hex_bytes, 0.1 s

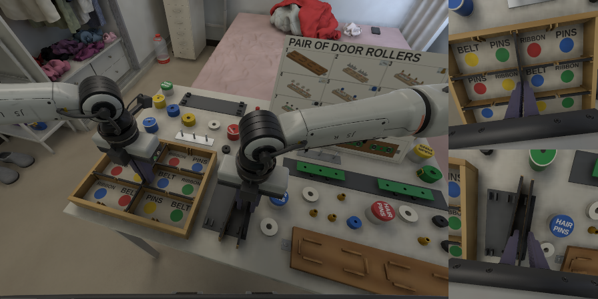R 56 480 199, 1 100 0, 96 -1 -27, 21. L -207 471 274, 0 100 0, 96 0 -27, 4. Base. Head 0 52. Camera 507, 0 79 62, 100 0 0

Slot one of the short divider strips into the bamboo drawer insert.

800800800800800800FFF800800800800800800DB5800800800800800
